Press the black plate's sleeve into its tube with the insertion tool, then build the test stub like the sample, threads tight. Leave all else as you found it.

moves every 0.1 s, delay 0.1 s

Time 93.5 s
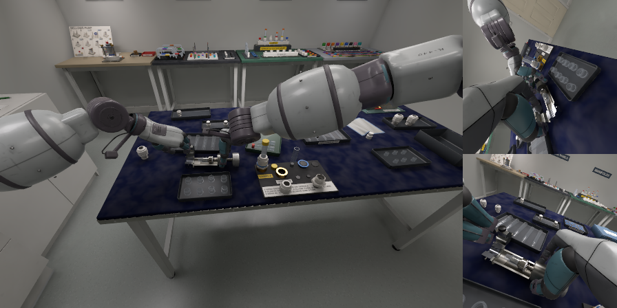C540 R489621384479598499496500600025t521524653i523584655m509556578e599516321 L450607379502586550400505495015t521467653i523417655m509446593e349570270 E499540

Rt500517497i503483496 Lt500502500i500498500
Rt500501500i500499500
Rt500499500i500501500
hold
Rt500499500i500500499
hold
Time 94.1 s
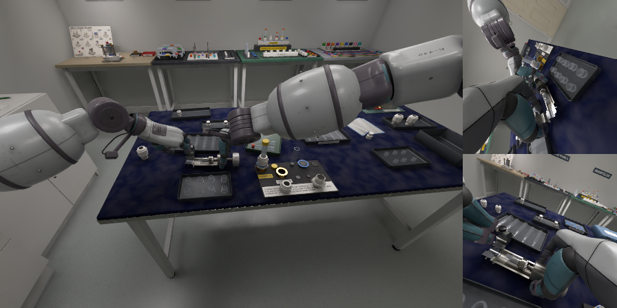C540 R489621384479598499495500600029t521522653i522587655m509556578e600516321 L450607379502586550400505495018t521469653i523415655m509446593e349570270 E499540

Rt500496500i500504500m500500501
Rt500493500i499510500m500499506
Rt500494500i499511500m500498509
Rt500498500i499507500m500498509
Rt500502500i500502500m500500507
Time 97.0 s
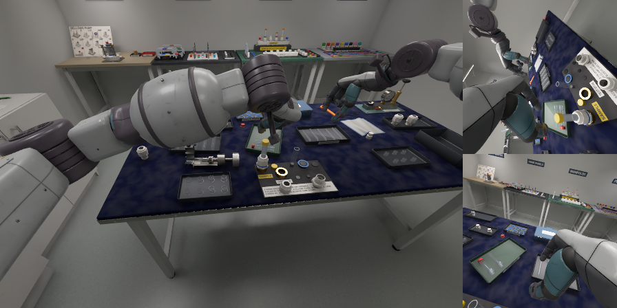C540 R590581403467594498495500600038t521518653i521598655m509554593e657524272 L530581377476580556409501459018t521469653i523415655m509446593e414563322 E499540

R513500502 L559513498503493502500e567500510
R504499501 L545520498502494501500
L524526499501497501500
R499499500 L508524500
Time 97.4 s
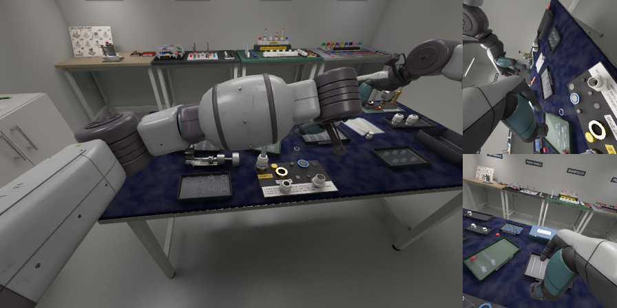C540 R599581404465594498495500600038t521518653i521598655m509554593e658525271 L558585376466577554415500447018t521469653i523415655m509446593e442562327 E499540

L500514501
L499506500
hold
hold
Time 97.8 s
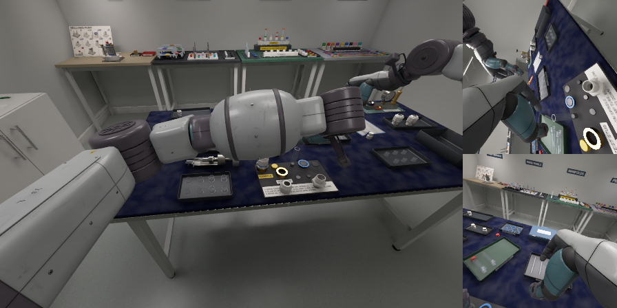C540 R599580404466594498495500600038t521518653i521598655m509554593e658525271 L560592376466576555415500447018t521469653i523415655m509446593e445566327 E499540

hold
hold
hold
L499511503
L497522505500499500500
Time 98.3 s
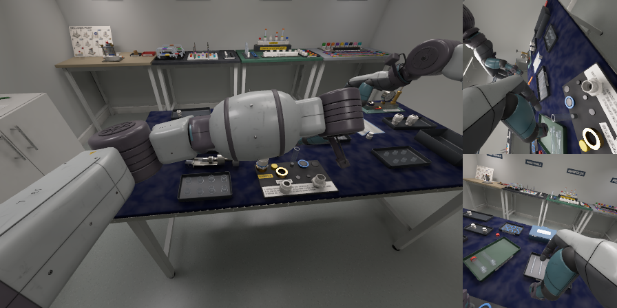C540 R599581404466594498495500600038t521518653i521598655m509554593e658525271 L560592376466576555415500447018t521469653i523415655m509446593e444566327 E499540

L496526506e495511497
L497523506e495510497
R500500500 L498515504e496507498
L499508502e498504499
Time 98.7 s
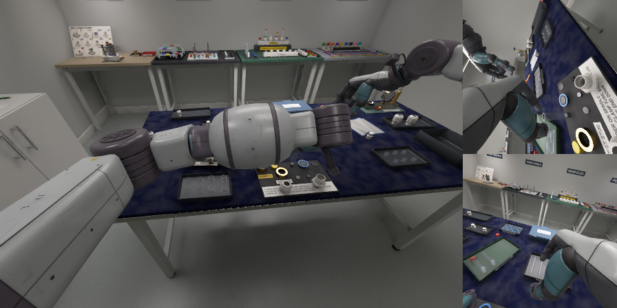C540 R599581404466594498495500600038t521518653i521598655m509554593e658525271 L559602378465576554416500446018t521469653i523415655m509446593e443571325 E499540

Le499500500
hold
hold
Lt500497500i500504500
Lt500495500i500505500
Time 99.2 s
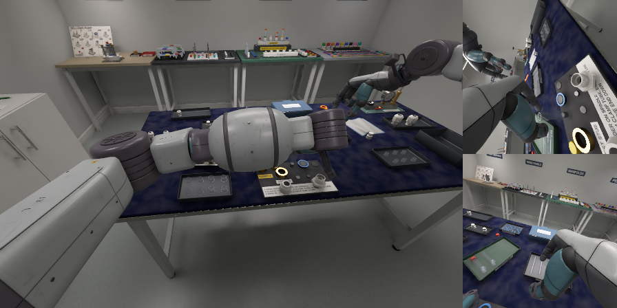C540 R599581404466594498495500600038t521518653i521598655m509554593e658525271 L558604379465576554416500446018t521469653i523415655m509446593e442572325 E499540

Li500505500
Lt500496500i501505500
Lt500497500i501505500
Lt500497500i501505500
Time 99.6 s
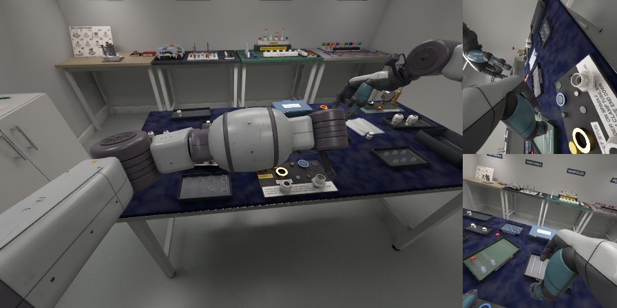C540 R599581404466594498495500600038t521518653i521598655m509554593e658525271 L558604379465576554416500446011t521464653i523421655m509446593e442572325 E499540

Lt500497500i500505500
Lt500496500i500505500
Lt500498499i500503499
Lt500493498i501507497m500500497
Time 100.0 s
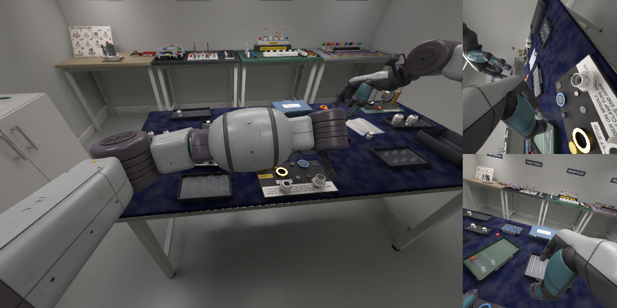C540 R599581404466594498495500600038t521518653i521598655m509554593e658525271 L558604379465576554416500446006t521462653i524425655m509446593e442572325 E499540

Lt501488496i502512495m500501496
Lt501487497i502513496m500501496
L499493500m500500496
L499479500m500500496
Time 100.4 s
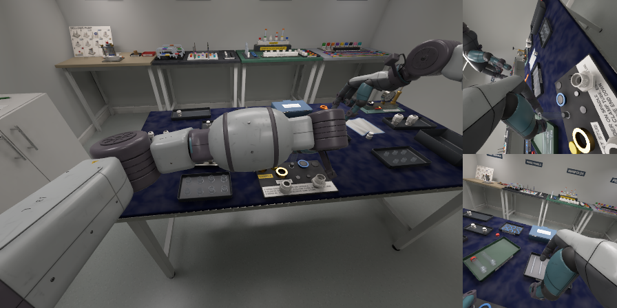C540 R599581404466594498495500600038t521518653i521598655m509554593e658525271 L558604379465576554416500446004t521461653i524427654m509447589e442572325 E499540

L500463500m500500496
L500449499m500500496e504472506
L496441500499499499500e501467506
L488441501496497497500t502487496m500500496e495469505
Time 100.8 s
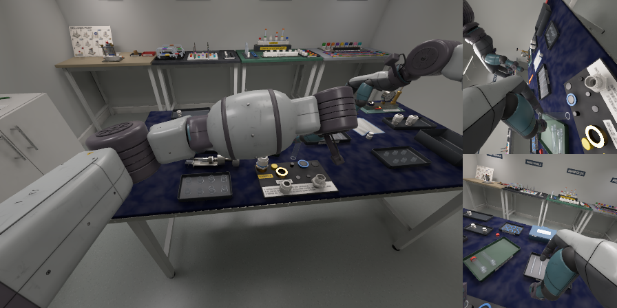C540 R599581404466594498495500600038t521518653i521598655m509554593e658525271 L558589379466576555416500446004t521461653i524427655m509446584e443564327 E499540

L472453503492493493500
L454472504487488489500
R490500500 L442488506484485486500t502488497m500499498
R474500497 L438496507482485485500e452518490
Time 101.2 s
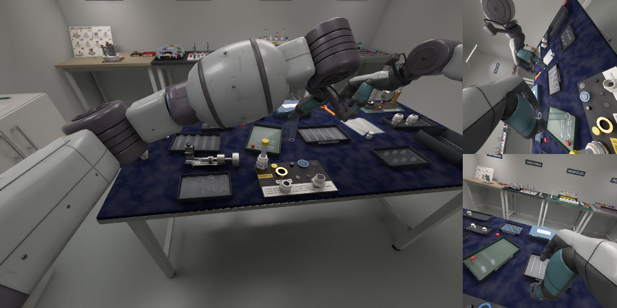C540 R599580404466594498495500600038t521518653i521598655m509554593e658525271 L547569379469585542421502438003t521460653i524427655m509446581e435557328 E499540

R458500495 L437499506483485484500e449520486
R447499493 L436500505484484483500e450522483
R440499492 L436501505485484482500e450524479
R439500491 L437501505486485482500e450525476
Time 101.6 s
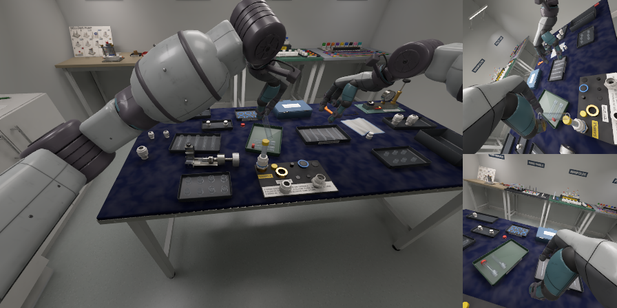C540 R583581402466594499495500600038t521518653i521598655m509554593e656523274 L521568380486598514438503422004t521460653i524427655m509445579e414566322 E499540

R438499492 L437501504488485481500e451526472
R439500492 L437501503489485480500e451527468
R438499492e479486524 L437501503490485480500e453525464
R438500491e476486526 L436502503490485480500e455525461
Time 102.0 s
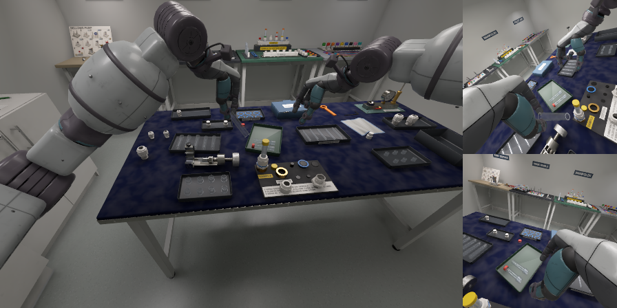C540 R560580399466594499495500600038t521518653i521598655m509554593e649517282 L497568380511599498456503410004t521460653i524427655m509445579e392578309 E499540

R439500491e474487527 L437502503492485479500e456525457
R439501491e472489527 L437503502494485478500
R439503491e468490529 L437503501496485478500
R440510490500500498500e466494530 L437504500497485477500
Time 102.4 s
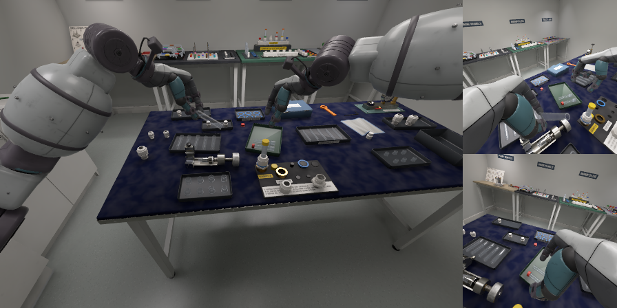C540 R529581394466594498495500600038t521518653i521598655m509554593e637512294 L468569381548588493481502402004t521460653i524427655m509445579e373589290 E499540

R444521489500500496500e463497531 L442513500497487479500
R448532488500500495500e463501530 L450529501497488482500
R455538489500499495500e462505529 L466545501498491487500
R462542488500499494500e462508527 L485558500499496493500
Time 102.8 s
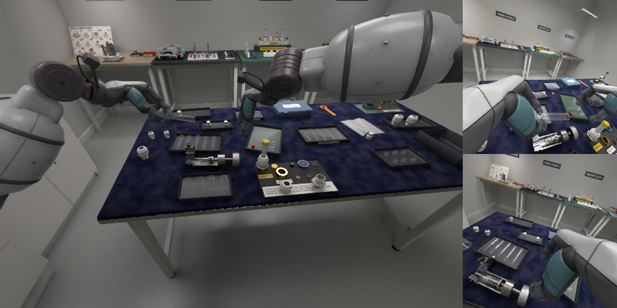C540 R505589389471596499495500600038t521518653i521598655m509554593e621510307 L444574381573569502502501400004t521460653i524427655m509445579e361599267 E499540

R470537490500500494500 L498562500
R478528492500500496500 L502561500
R486517495501500498500 L501551500
R493508497 L501538500
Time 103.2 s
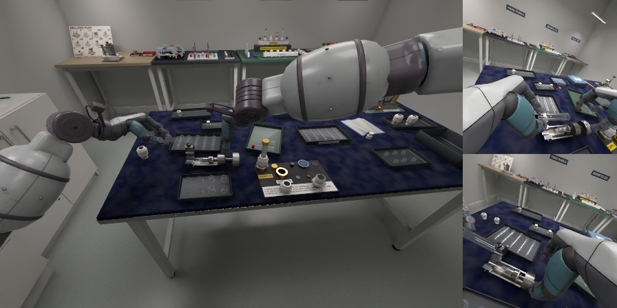C540 R491605384478598498495501600038t521518653i521598655m509554593e607514317 L440599381577564504505500400004t521460653i524427655m509445579e361611254 E499540

R498502499 L501524500
R500500500500500500500 L501513500
L500504500
hold
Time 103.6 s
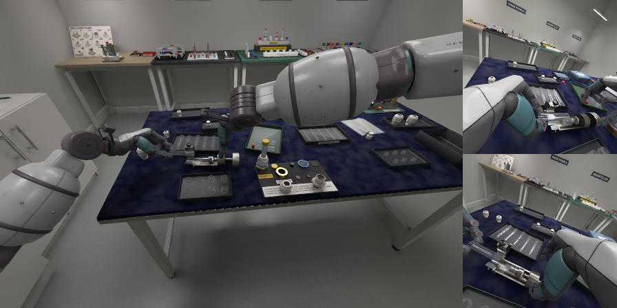C540 R489607383479598499495500600038t521518653i521598655m509554593e605516318 L440611381577564504505500400004t521460653i524427655m509445579e363615250 E499540

hold
R500500500
hold
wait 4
R500508500500501500500
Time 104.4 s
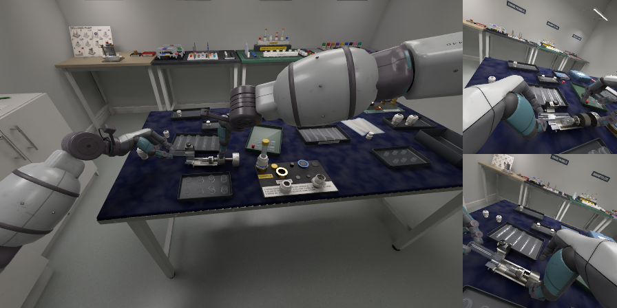C540 R489607383479598499495500600038t521518653i521598655m509554593e605516318 L440611381577564504505500400004t521460653i524427655m509445579e363615250 E499540

R500517500e495507504
R500524500500501500500
R500525500500501500500 L500501500
R501523500
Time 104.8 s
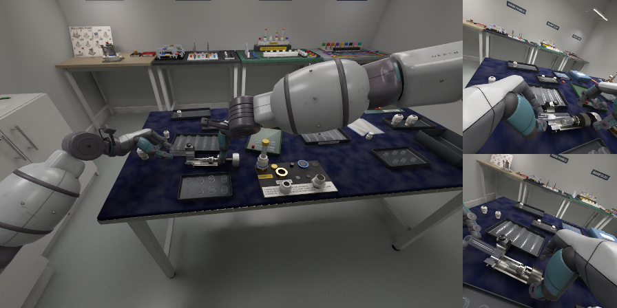C540 R489615384479598499496500600038t521518653i521598655m509554593e604519320 L440612381577564504505500400004t521460653i524427655m509445579e363615250 E499540

R500517500e497508503 Lt503488497m500499499
R500509500e497504502
hold
hold
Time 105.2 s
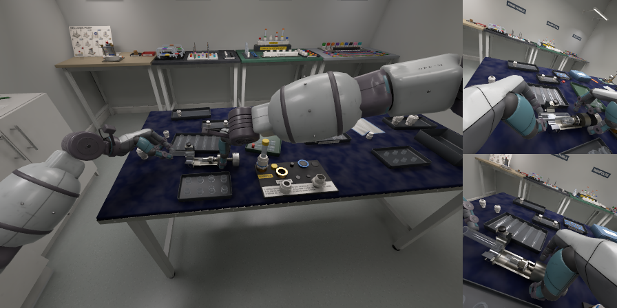C540 R489621383479598499497500600038t521518653i521598655m509554593e603523321 L440611381577564504505500400004t522460653i524427655m509444578e363615250 E499540

hold
Rt500502500i500498500
Rt500505500i500495500
hold
Rt500504500i500495500
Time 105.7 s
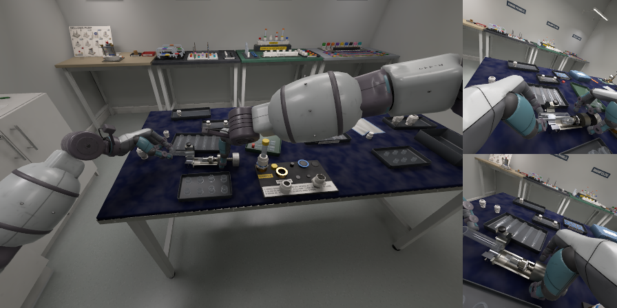C540 R489620383479598499497500600035t521520653i521596655m509554593e603523321 L440611381577564504505500400004t522460653i524427655m509444578e363615250 E499540

Rt500504500i501495500
Rt500499500i501495500
Ri500495500
R500500500i500496500
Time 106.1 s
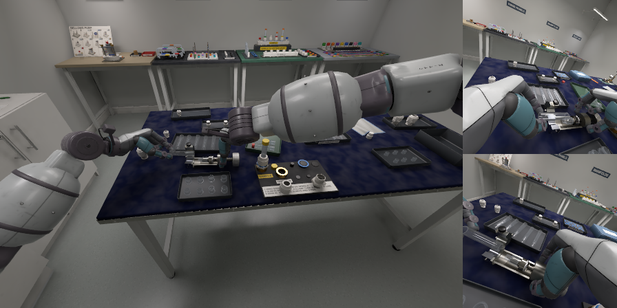C540 R489620383479598499497500600029t521523653i522591655m509554593e603523321 L440611381577564504505500400004t522460653i524427655m509444578e363615250 E499540

Ri500496500
Rt500506499i500495499
Rt501519497i502484496m500500497
Rt502530493i504473492m500499496
Rt503532492i505469490m500500496
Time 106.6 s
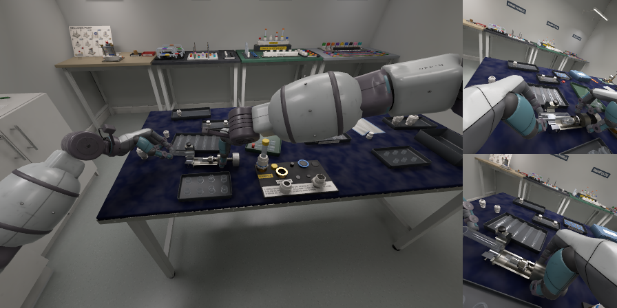C540 R489621383479598499497500600026t521524653i522586654m509554592e603523321 L440611381577564504505500400004t522460653i524427655m509444578e363615250 E499540

Rt503533491i505468489m500500496
Rm500500496
Ri505468490m500500496
Rm500500496
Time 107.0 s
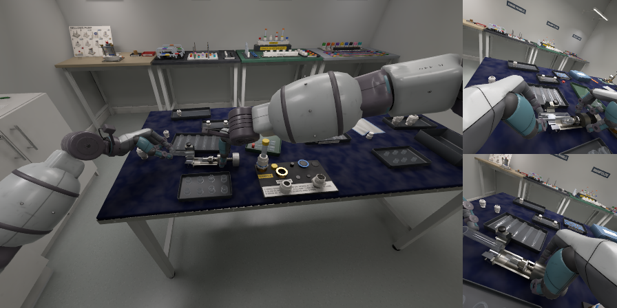C540 R489621383479598499497500600024t521526653i522586654m509554586e603523321 L440611381577564504505500400004t522460653i524427655m509444578e363615250 E499540

L500501501
Rm500500496 L498510503500500501500
L497519504500500503500
L499521503
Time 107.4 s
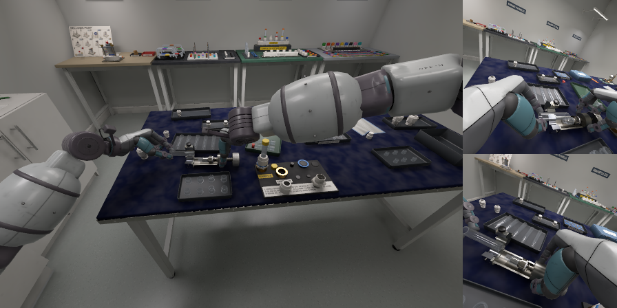C540 R489620383479598499497500600024t521526653i522586655m509554582e603523321 L439613381576565504505500400004t522460653i524427655m509444578e363615250 E499540

Rm500502498 L502517502
L503512500
L502506500
hold
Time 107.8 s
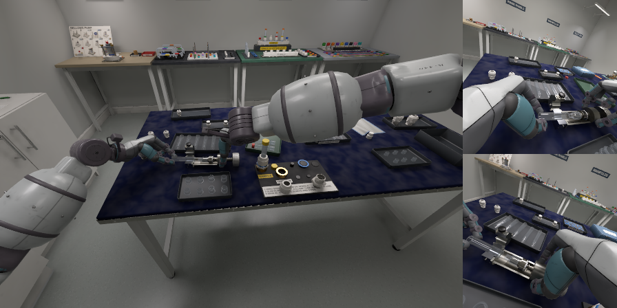C540 R489620383479598499497500600025t521525653i522586655m509556579e603523321 L439620382575566504505500400004t522460653i524427655m509444578e364617249 E499540

hold
hold
L503500500
L506500500
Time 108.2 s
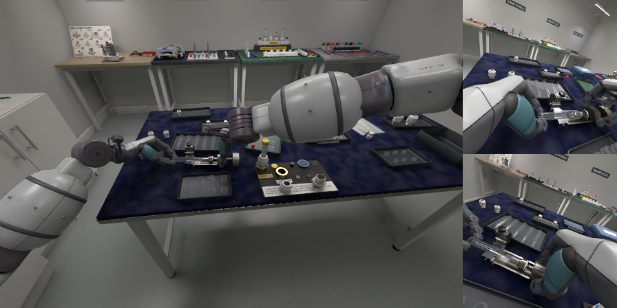C540 R489620383479598499497500600025t521525653i522586655m509556578e603523321 L440621382575566504505500400004t522460653i524427655m509444578e365618249 E499540

L508500500
L509500500
L509500500
L509501500500500499500
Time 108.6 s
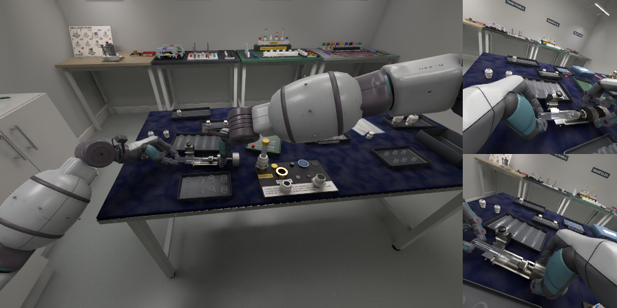C540 R489620383479598499497500600025t521525653i522586655m509556578e603523321 L443621382575566504505500400004t522460653i524427655m509444578e366618250 E499540

L509502500500500497500
L509502500500500497500
L506501500500500498500
hold
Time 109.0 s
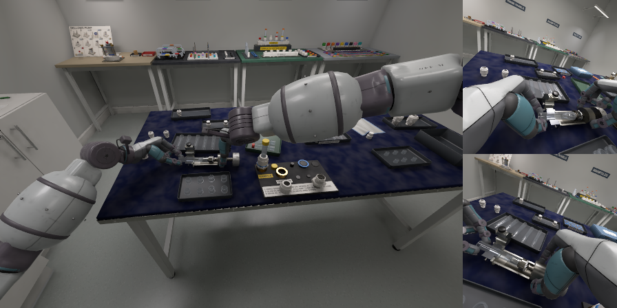C540 R490620383479598499497500600025t521525653i522586655m509556578e604523321 L446621383577564504506500400004t521460653i524427655m509444578e368620251 E499540

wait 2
Lt502491497i502509497
Lt501497499i501503499
Lt500501500i500499500
hold
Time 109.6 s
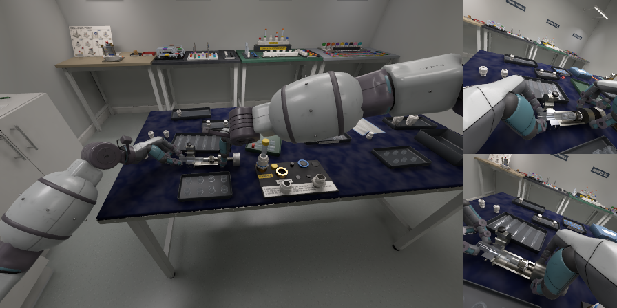C540 R490620384479598499497500600025t521526653i522586655m509556578e604523321 L447621383577563504506500400005t521460652i524426655m509444578e368621251 E499540

Lt500501500
Li500499500
Lt500503500i499497500
Lt501507500i499491499m500502503
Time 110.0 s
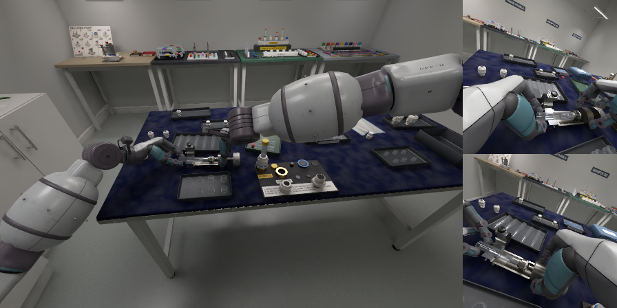C540 R490620384479598499497500600025t521526653i522586655m509556578e603523321 L447621383577563504505500400007t520462653i524425655m509444578e368621251 E499540

Li498489499m500501505
Lt501504500i499489500m500501510
L499499500i498491501m499500510
L495490500i500499501m499500508
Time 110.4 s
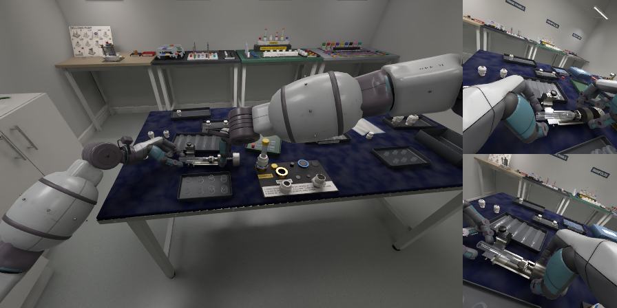C540 R490620384479598499497500600025t521526653i522586655m509556578e603523321 L447621383577563504505500400018t521469653i523415654m509446584e368621251 E499540

L491480500502501501500i500503500m500500503
L491474501508507506500m500500502
L494474502514513511500
L497478504518517513500i500501500
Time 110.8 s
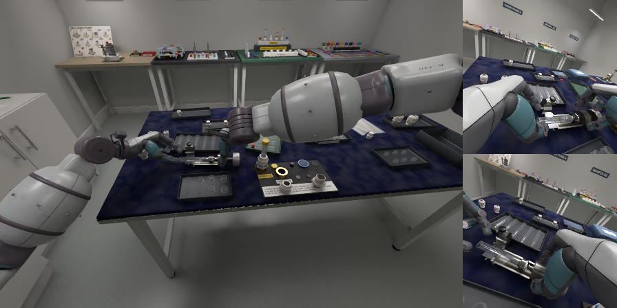C540 R490620384479598499497500600025t521526653i522586655m509556578e603523321 L445614383575566504501505400018t521469653i522414654m509446591e366617252 E499540

L500483504519518514500m500499501
L502485503520519515500
L502485503520519515500
L502486504519519515500
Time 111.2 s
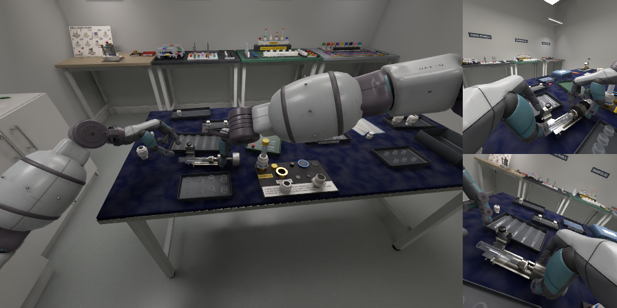C540 R490620383479598499497500600025t521526653i522586655m509556578e603523321 L444606384560580507471530409018t521469653i523415655m509446593e364612258 E499540

L503488506518520516500
L505491509514522517500
L506495512511523518500
L508497514509524519500
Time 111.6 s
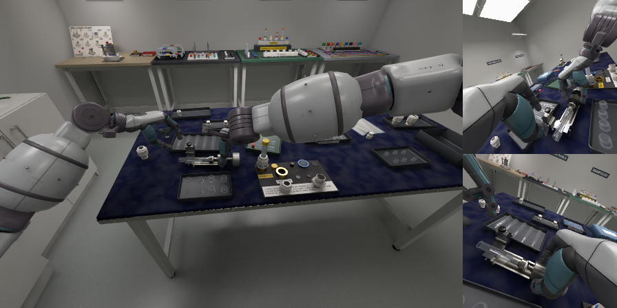C540 R490620384479598499497500600025t521526653i522586655m509556578e603523321 L444602387542590513438539432018t521469653i523415654m509445593e366607268 E499540

L509498514508524519500
L508498514508524519500
L508500513507523519500
L508502513507522519500
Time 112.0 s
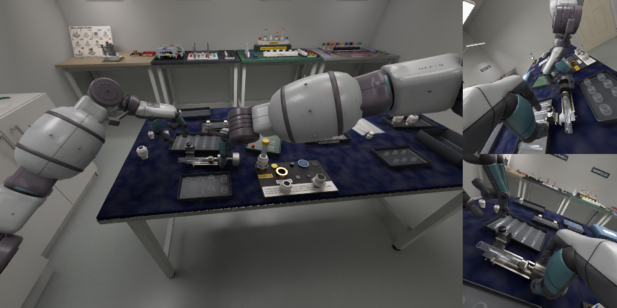C540 R489620383479598499497500600025t521526653i522586655m509556578e603523321 L447601393520597515409524465018t521469653i523415654m509445593e373598284 E499540

L507506512507521518500
L505516508505514512500
L503525504502507506500
L500527499
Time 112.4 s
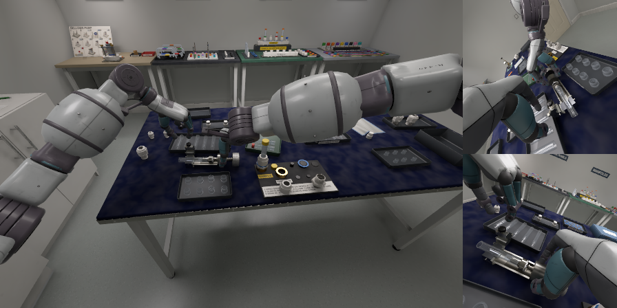C540 R489620383479598499497500600025t521526653i522586655m509556578e603523321 L449605398501598521400502494018t521469653i523415654m509445593e380591295 E499540

L500521496
L500506491
L500493486e490498492
Rt505532491 L500489481
